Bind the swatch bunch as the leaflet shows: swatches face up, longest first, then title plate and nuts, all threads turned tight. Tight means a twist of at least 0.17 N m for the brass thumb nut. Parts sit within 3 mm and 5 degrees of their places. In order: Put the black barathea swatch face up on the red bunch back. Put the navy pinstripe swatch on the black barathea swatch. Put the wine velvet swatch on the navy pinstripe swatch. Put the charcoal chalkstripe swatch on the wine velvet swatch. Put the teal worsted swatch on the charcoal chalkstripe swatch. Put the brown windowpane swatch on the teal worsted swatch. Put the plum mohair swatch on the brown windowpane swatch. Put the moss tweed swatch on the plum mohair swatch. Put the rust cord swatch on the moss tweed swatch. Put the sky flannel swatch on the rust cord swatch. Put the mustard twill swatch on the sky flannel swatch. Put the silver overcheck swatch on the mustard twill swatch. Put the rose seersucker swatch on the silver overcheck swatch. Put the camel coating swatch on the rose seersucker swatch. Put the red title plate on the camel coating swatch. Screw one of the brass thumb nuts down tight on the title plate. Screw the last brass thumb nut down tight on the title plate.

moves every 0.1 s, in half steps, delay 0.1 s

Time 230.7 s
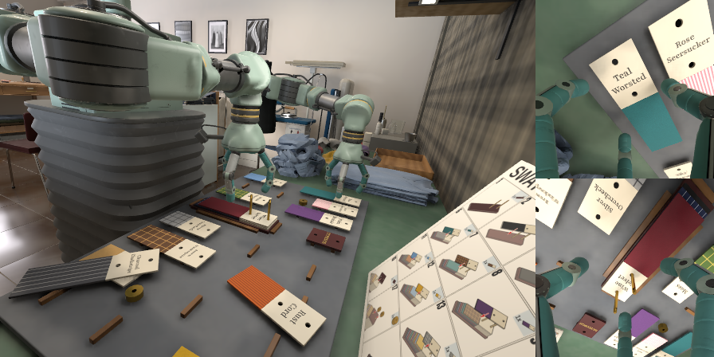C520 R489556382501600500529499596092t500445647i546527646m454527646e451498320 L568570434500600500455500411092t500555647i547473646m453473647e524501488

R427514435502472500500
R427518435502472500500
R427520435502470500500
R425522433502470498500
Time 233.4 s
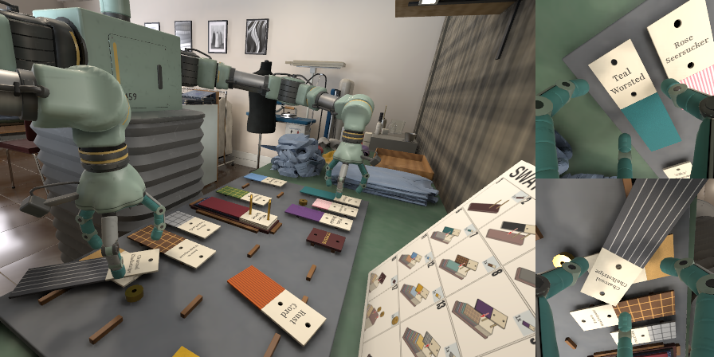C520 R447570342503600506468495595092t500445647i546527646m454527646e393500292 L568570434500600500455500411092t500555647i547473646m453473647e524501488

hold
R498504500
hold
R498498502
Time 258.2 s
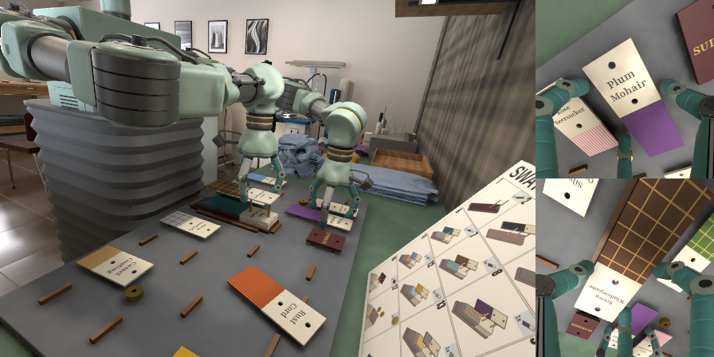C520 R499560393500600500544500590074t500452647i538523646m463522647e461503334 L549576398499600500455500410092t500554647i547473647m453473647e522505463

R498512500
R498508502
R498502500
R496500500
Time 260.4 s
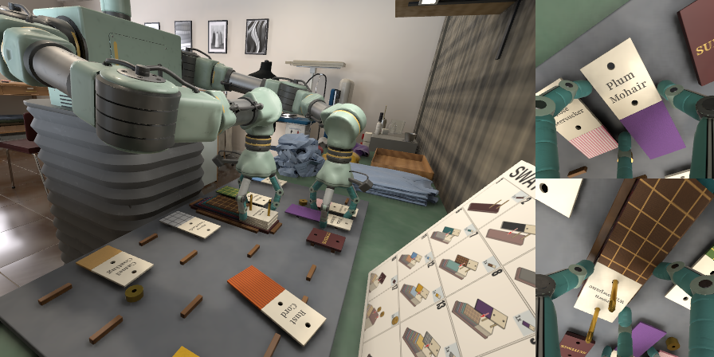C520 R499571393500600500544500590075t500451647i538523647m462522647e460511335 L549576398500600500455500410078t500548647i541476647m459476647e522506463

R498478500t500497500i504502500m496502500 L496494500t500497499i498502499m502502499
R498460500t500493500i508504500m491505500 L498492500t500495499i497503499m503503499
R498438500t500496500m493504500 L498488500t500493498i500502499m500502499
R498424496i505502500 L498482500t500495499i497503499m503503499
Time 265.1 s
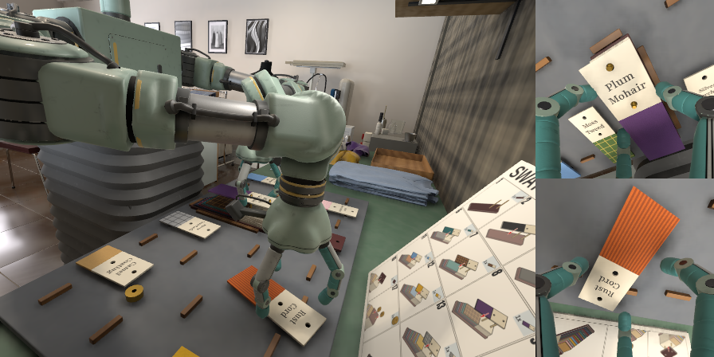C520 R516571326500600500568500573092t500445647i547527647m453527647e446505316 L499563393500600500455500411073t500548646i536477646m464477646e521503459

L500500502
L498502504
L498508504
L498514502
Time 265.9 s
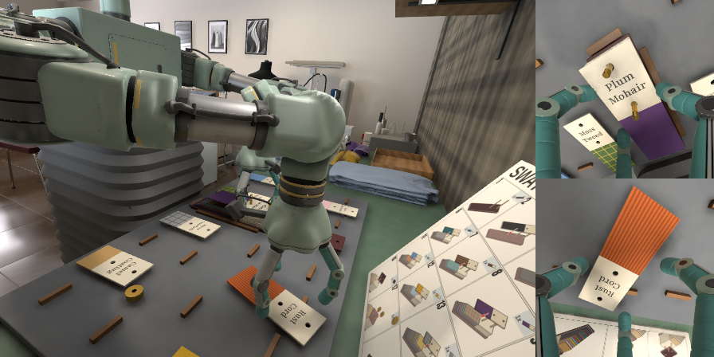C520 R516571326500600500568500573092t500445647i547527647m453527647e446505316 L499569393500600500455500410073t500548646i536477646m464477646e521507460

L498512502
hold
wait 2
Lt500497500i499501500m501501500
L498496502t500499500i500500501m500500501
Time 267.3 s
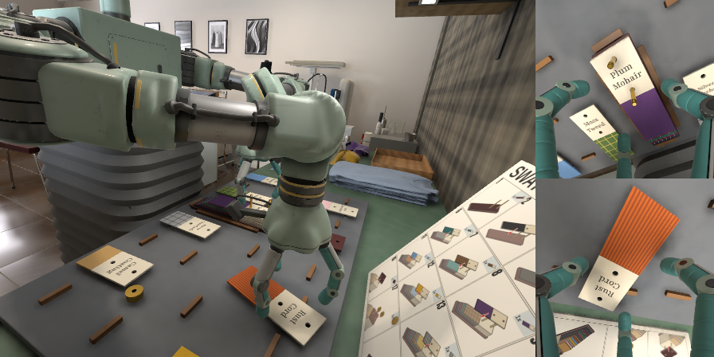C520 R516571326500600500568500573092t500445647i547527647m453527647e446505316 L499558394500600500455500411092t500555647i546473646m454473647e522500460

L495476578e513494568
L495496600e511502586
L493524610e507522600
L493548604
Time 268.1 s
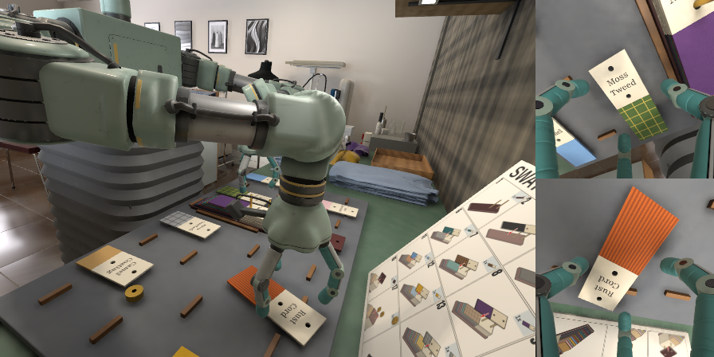C520 R516571326500600500568500573092t500445647i547527647m453527647e446505316 L497568423500600500455500410092t500554647i546473646m454473647e523507488

hold
L498504506
hold
L498498500
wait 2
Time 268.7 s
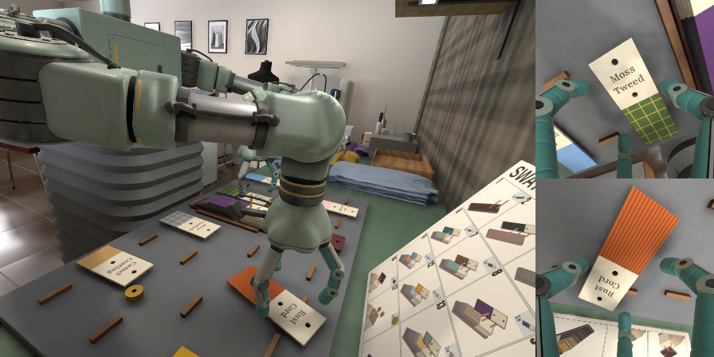C520 R516571326500600500568500573092t500445647i547527647m453527647e446505316 L497571425500600500455500410092t500554647i546473646m454473647e522509490

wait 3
L498498498
hold
L498498500
hold
hold
L496508502
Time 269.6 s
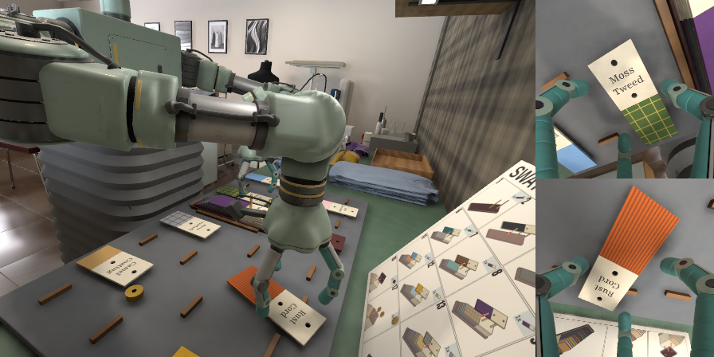C520 R516571326500600500568500573092t500445647i547527647m453527647e446505316 L497571424500600500455500411092t500554647i546473646m454473647e522509490

L496518502
L496526502
L496524502
hold
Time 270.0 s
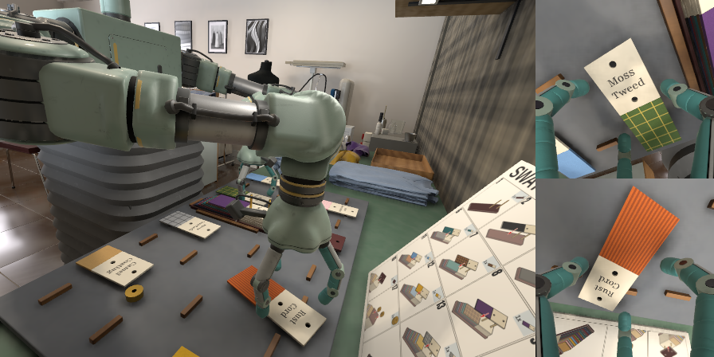C520 R516571326500600500568500573092t500445647i547527647m453527647e446505316 L497575425500600500455500411092t500554647i546473646m454473647e522511490

L498504500
hold
hold
L498500500t500492500i493505500m507505500
Lt500488500i490507500m510506500
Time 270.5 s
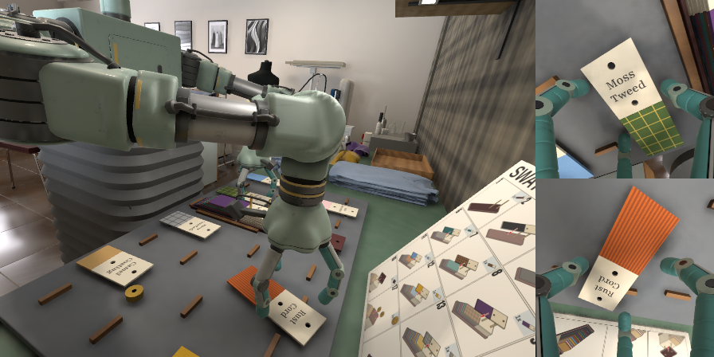C520 R516571326500600500568500573092t500445647i547527647m453527647e446505316 L497576425500600500455500411089t500553647i545473646m455473647e522512490

Lt500488500i490506500m510506500
L498496502t500496500i490506500
L498494502i497502500m502503500
L498492502t500496499i498504499m503504499
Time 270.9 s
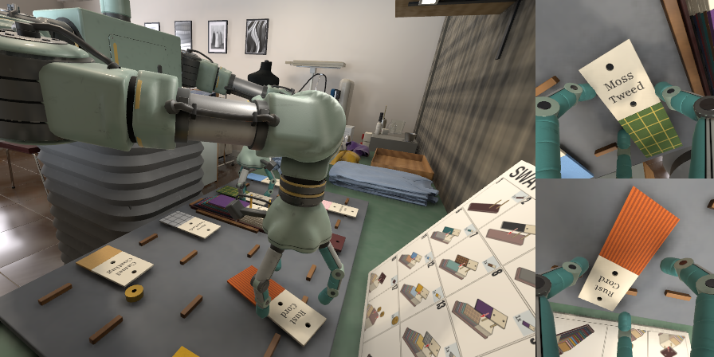C520 R516571326500600500568500573092t500445647i547527647m453527647e446505316 L497576425500600500455500411074t500548647i536478647m462476647e522512490

L498486500t500494499i501502499m503505499
L498476500i500503499m502505499
L498458498t500495500i500503500
L498440492
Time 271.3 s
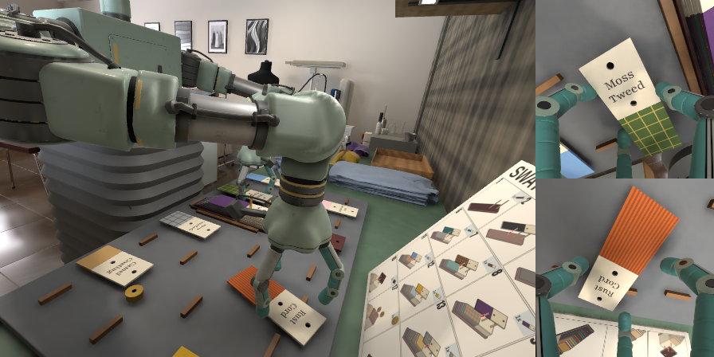C520 R516571326500600500568500573092t500445647i547527647m453527647e446505316 L497572424500600500455500410074t500548647i537478646m462477646e522510490

L500424476
L501416456
L503428430
L503448408t500495499i500503500m500505500
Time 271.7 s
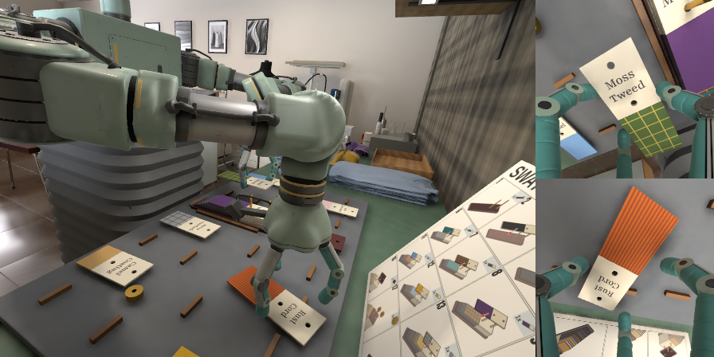C520 R516571326500600500568500573092t500445647i547527647m453527647e446505316 L497559418500600500455500410074t500548647i537478646m462477646e524501482

L503474396
L505488394e491500402
L503498408
L501504428
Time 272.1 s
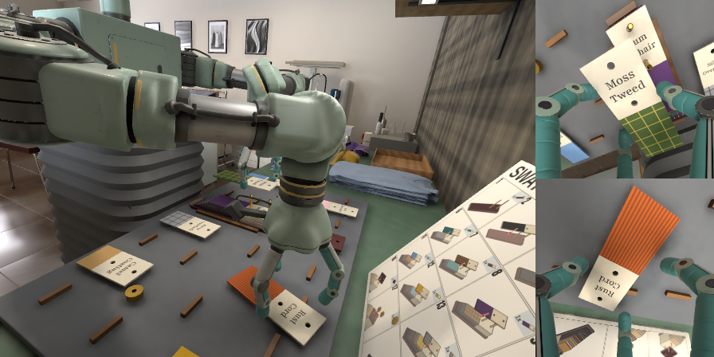C520 R516571326500600500568500573092t500445647i547527647m453527647e446505316 L499556399499600501455500411075t500548647i537478646m461478647e523499464

L501512456
L502518480
L500514496
hold
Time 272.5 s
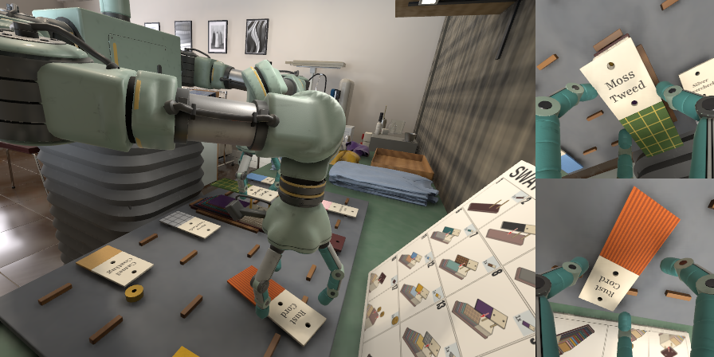C520 R516571326500600500568500573092t500445647i547527647m453527647e446505316 L499559393500600500455500410075t500548647i537478646m461478647e522501459

hold
hold
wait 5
R498508502 L498498504
R498516502 L498500504500498500500
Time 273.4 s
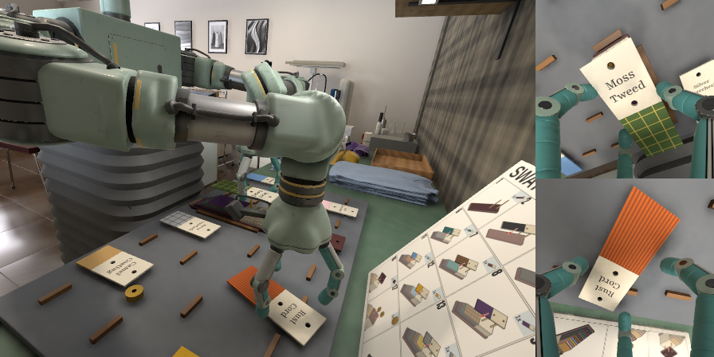C520 R516571326500600500568500573092t500445647i547527647m453527647e446505316 L499559393500600500455500411075t500548647i537478646m461478647e522501459

R498524502 L498502504i501503500m502504500
R498520502 L498506502
R498512502 L500512502
L500514502
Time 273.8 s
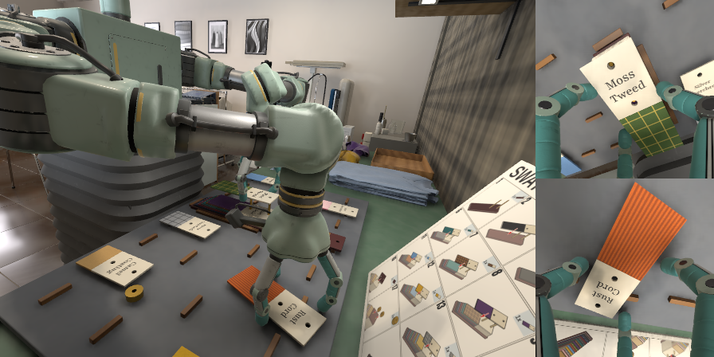C520 R516575326500600500568500573092t500445647i547527647m453527647e446508316 L499560393500600500456500410075t500549647i538479646m461478647e522502459

L500512502
R498498502
L498502502
L496500502
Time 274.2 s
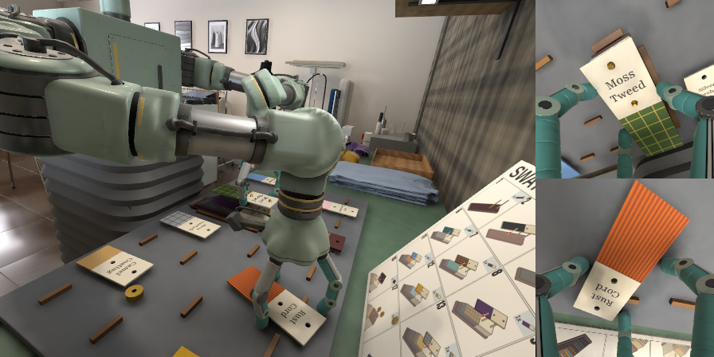C520 R516576326500600500568500573092t500445647i547527647m453527647e446508316 L499562393500600500456500410075t500549647i538479646m461478647e522503460

L496500500
L498500500
L500500502
L498502504
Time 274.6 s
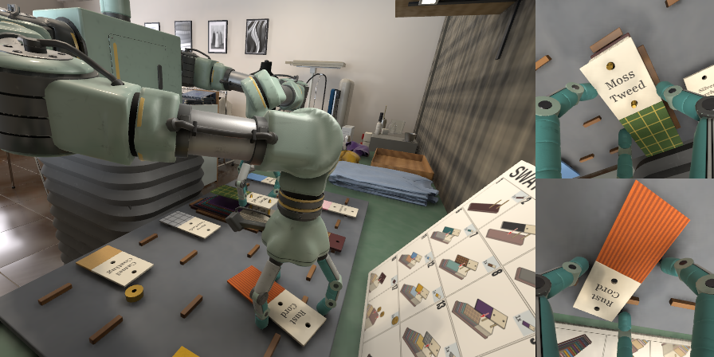C520 R516576326500600500568500573092t500445647i547527647m453527647e446508316 L499563393500600500456500410075t500549647i538479647m461478647e522503459

L498506504
L498512502
L500522502
L498528502
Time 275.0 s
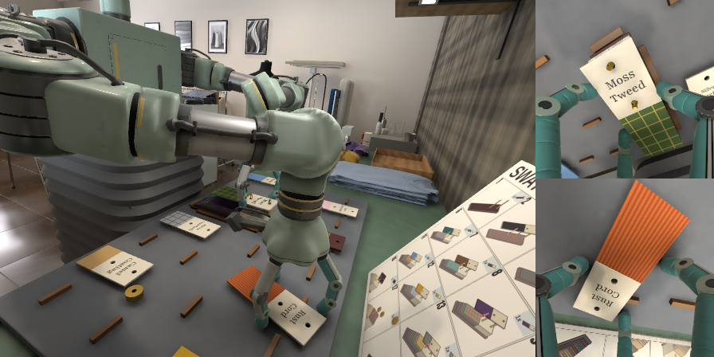C520 R516576326500600500568500573092t500445647i547527647m453527647e446508316 L499565393500600500456500410075t500549647i538479647m461478647e521505460

L498526502
L498520502
hold
hold
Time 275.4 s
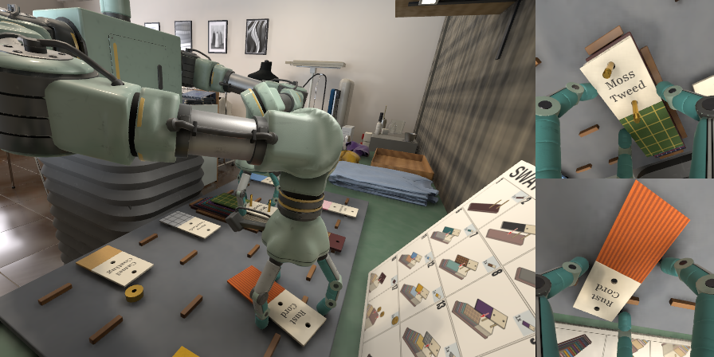C520 R516576326500600500568500573092t500445647i547527647m453527647e446508316 L499569393500600500456500410075t500549647i538479647m462478647e521508460

hold
R498498502t500504500i497498500m503498500 Lt500496500i501502500m501503500
Rt500511500i490494500m510494500 L500496500t500499500i500501500m500501500
Rt500511500i490494500m510494500 Lt500501500i501500500m499500500
R498496502t500511500i490494500m510494500 L498492502t500502500i502499500m498499500
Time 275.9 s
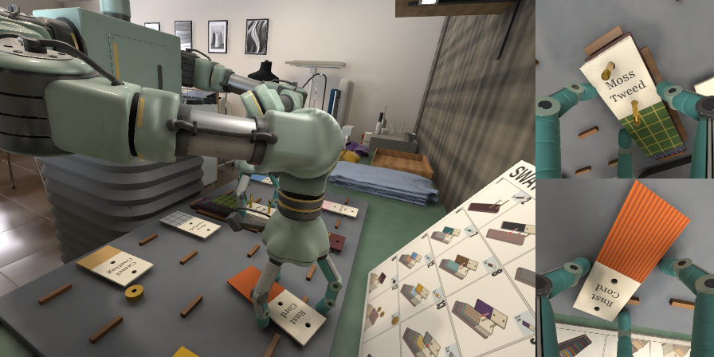C520 R516576326500600500568500573080t500451647i542524647m458524647e446508316 L499569393500600500456500410075t500549647i538478647m461478647e521508460

R498494502t500501499i499499499m501499499 L498480502t500503500i504498500m497498500
R498490502t500504499i496496499m504497499 L498464502t500504500i505497500m496498500
R498484502t500505498i498496499m502496499 L498442504t500506500i508495500m493496500
R498474502t500507499i496495500m504495500 L498428510t500502500
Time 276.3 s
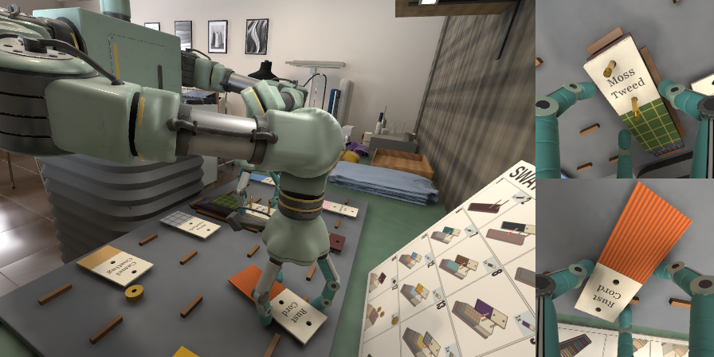C520 R516575326500600500568500573075t500452647i538523646m462523646e446507316 L499566393500600500456500410083t500553647i541476647m458476647e522504460

R496460510 L502436528
R492448522500498500500 L509456552
R487450546500494500500 L515480582e513496578
R483458568500492500500i498495499m502495499 L519496604
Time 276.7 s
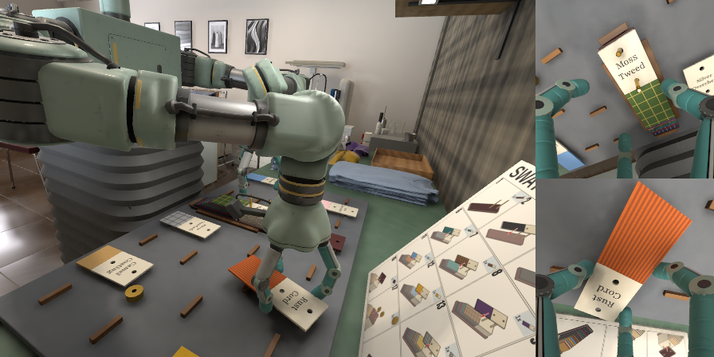C520 R515569328500600500568500574074t500453647i537523647m463523647e446503315 L500556399500600500456500410092t500555647i547473647m453473647e524498467

R479466590500490502500 L519512618
R475466604500488502500 L522520622
R475464610500486500500 L521526620
R473464610500486500500 L521530618
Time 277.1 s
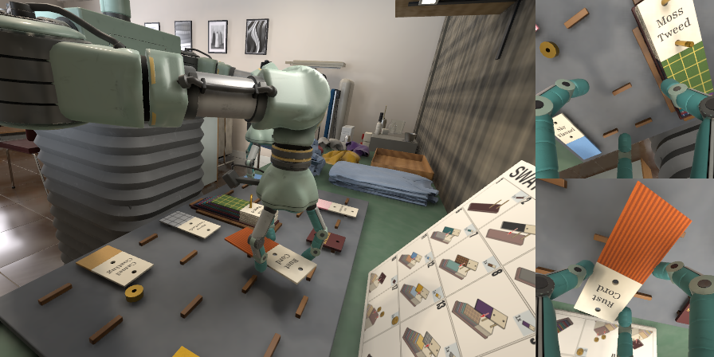C520 R512562344500600500563500578074t500452647i537522646m462522646e447501316 L504558420500600500456500410092t500555647i547473647m453473647e524500490

R473466610502486500500 L519532618
R471470610502486500500 L519532618
R471478612502486500500 L519532616500502500500
R471486612500486502500 L519532614
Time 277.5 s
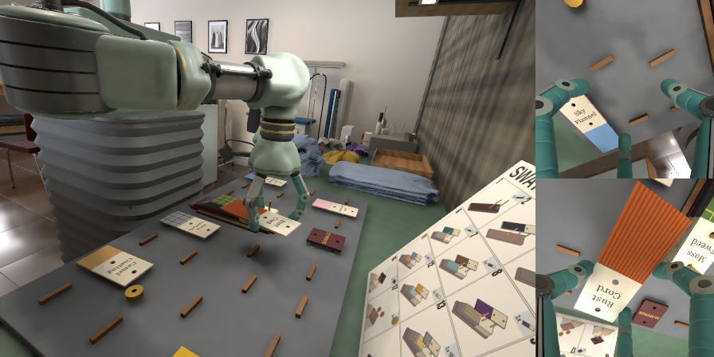C520 R507557364500600500556500583074t500452647i537522646m462522646e452499321 L508564441500600500456500410092t500555647i547473647m453473647e517501513

R473492610500486502500 L517528606
R473496606500486500500 L515524592
R475500594502488500500 L511516566
R479502576502490500500 L505510544
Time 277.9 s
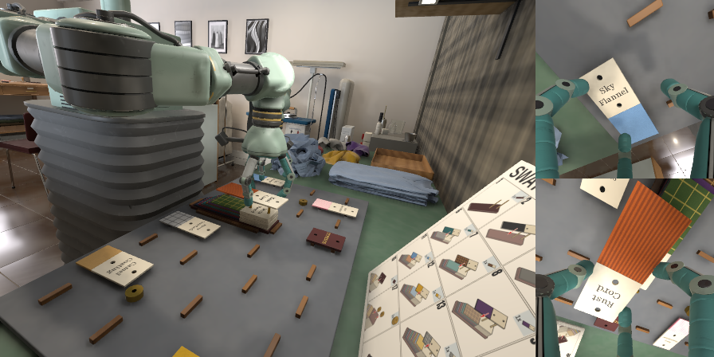C520 R502556384500600499548500588074t500452647i537522646m462522646e460500330 L511570460500600499455499411092t500555647i547473647m453473647e508501531

R485510548 L502504522
R490516524500496500500
R494514508
hold
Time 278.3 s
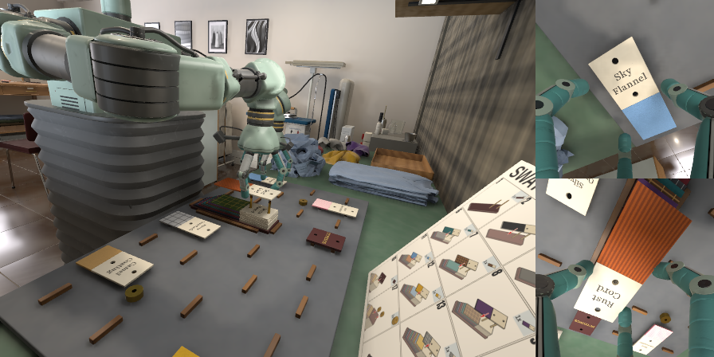C520 R500558393500600500545500589074t500452647i537522646m462522646e462502334 L512571464500600500455499411092t500555647i547473647m453473647e506501533

L496496498
hold
hold
hold
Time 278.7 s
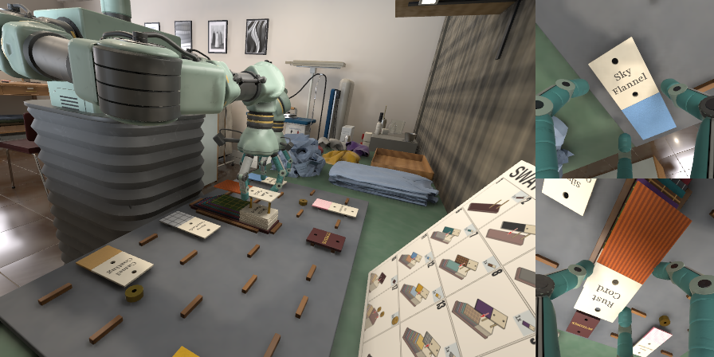C520 R500559393500600500545500590074t500452647i537522646m462522646e462502334 L512571464500600500455499411092t500555647i547473647m453473647e506501533

hold
R498498498 L498496498
R496498496 L498496496
hold
R496498498
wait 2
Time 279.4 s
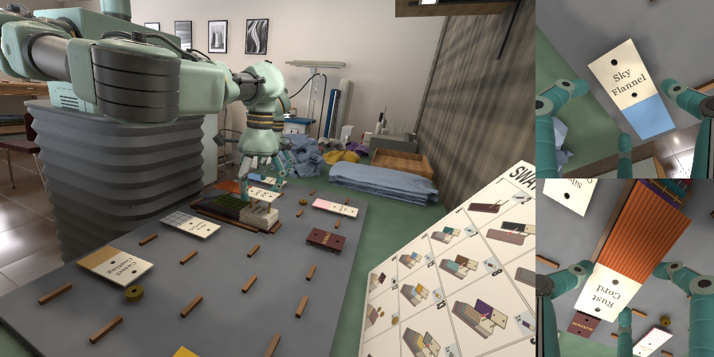C520 R500559393500600500545500590074t500452647i537522646m462522646e462502334 L512571463500600500455500411092t500555647i547473647m453473647e507501533

R498498498 L496508500
R496500498 L494520500
R496504498 L494526500
R496508498 L496522500
R498512498 L498514498
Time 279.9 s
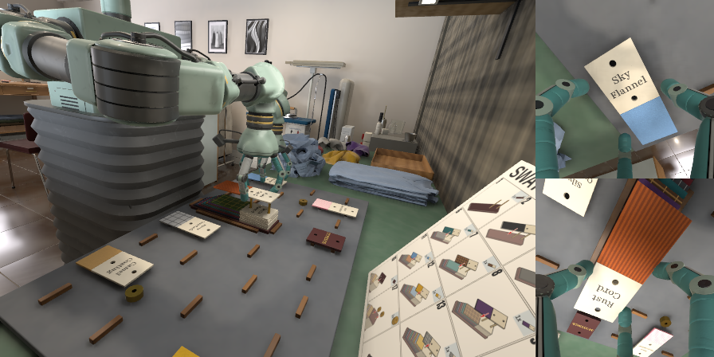C520 R500560393500600500545500590074t500452647i537522646m462522646e461503334 L511574464499600500455500411092t500555647i547473647m453473647e507503532

R498514498
R498510500
R498506500
R496502500
